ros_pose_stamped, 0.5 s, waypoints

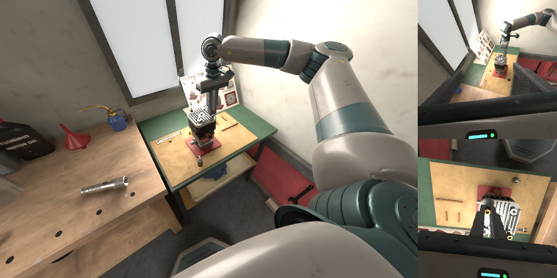R 613 -270 254, 0 0 -100, -13 99 0, 12. L 487 202 650, 47 -71 -53, -84 -55 -1, 128. Base. Head -24 47. Camera 128 -33 643, 62 -28 -73, -41 -91 0
right_pose: {position: {x: 0.6126, y: -0.2701, z: 0.2537}, orientation: {x: 0.065, y: -0.998, z: 0.000, w: 0.001}}
right_gripper: {position: 0.0123}
left_pose: {position: {x: 0.4873, y: 0.2025, z: 0.6502}, orientation: {x: 0.768, y: -0.416, z: 0.430, w: 0.229}}
left_gripper: {position: 0.1280}
base: {forward: 0.0000, left: 0.0000, turn_left: 0.000}
head: {pan: -0.427, tilt: 0.817}

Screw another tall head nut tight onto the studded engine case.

right_pose: {position: {x: 0.6125, y: -0.2705, z: 0.2538}, orientation: {x: -0.414, y: -0.910, z: 0.000, w: 0.002}}
right_gripper: {position: 0.0060}
left_pose: {position: {x: 0.4876, y: 0.2028, z: 0.6501}, orientation: {x: 0.767, y: -0.417, z: 0.431, w: 0.229}}
base: {forward: 0.0001, left: 0.0000, turn_left: 0.000}
